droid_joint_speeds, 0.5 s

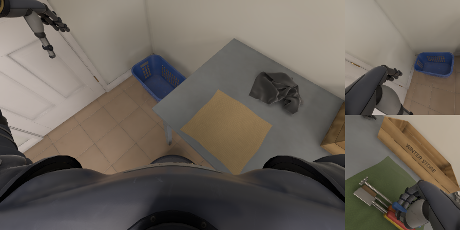R joints -47 13 105 79 75 -83 -60, -136 -672 54, 0 0 -100, 79 -61 0, 11, tips 15 33 124, 22 59 125, 3 58 125, -12 57 122, -28 55 110. L joints 41 53 -4 118 56 -107 26, 495 357 308, 0 0 -100, -100 0 0, 96, tips 15 12 123, 21 -106 124, 4 -106 125, -13 -107 122, -28 -104 102. Torso joints 709. Base. Head 0 66. Camera 110 0 597, 41 0 -91, 0 -100 0

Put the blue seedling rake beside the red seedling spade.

[0.02, 0.00, -0.02, -0.03, -0.01, 0.03, -0.03, 1.00, 0.000, 0.000, 0.000, 0.000, -0.002, 0.000, 0.000, 0.000, 0.000, 0.000, 0.000, 0.000, 0.000, 0.000, 0.000, 0.00, 0.00, 0.00, 0.00, 0.00, 0.00, 0.00, 0.00, 0.000, 0.000, 0.000, 0.000, 0.000, 0.000, 0.000, 0.000, 0.000, 0.000, 0.000, 0.000, 0.000, 0.000, 0.000, 0.000, 0.000, 0.000, 0.000, 0.00, 0.00]
